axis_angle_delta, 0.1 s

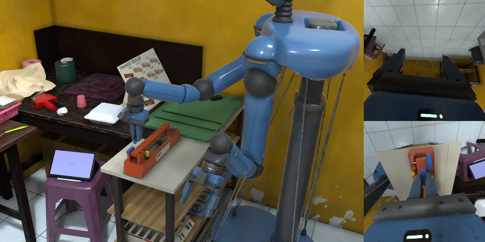R 551 231 163, 0 -1 -100, 99 -10 0, 13. L 227 544 118, 23 52 -83, -91 41 0, 94. Base. Camera 38 1522 932, 22 -87 -45, -97 -25 2

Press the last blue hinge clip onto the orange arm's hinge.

right position: -1.9 2.3 -0.6; rotation: 0.13 0.09 -0.99 3.3; gripper: 0.0
left position: 0.0 0.0 0.0
base: 0.0 0.0 0.0
